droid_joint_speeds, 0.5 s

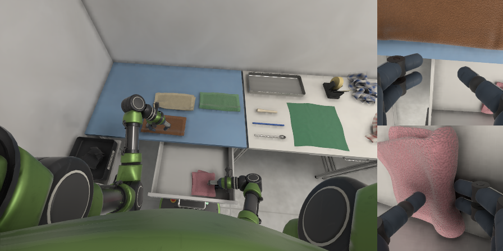R joints 25 -20 76 59 -98 49, 233 -120 703, 0 50 -87, 0 -87 -50, 33, tips 0 -25 146, 12 24 147, -12 24 147. L joints 7 -1 108 42 -105 93, 459 197 911, 5 0 -100, 0 -100 0, 40, tips 0 29 145, 12 -28 147, -12 -28 146. Torso joints 707. Base. Head 6 63. Camera 95 7 1692, 45 5 -89, 10 -99 0

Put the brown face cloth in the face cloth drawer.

[0.03, -0.02, 0.06, -0.01, -0.04, 0.02, 0.74, 0.000, 0.004, -0.001, 0.000, -0.003, -0.001, 0.000, -0.005, -0.001, 0.00, 0.00, 0.00, 0.00, 0.00, 0.00, 0.68, 0.000, 0.000, 0.000, 0.000, 0.000, 0.000, 0.000, 0.000, 0.000, 0.000, 0.000, 0.000, 0.000, 0.00, 0.00]
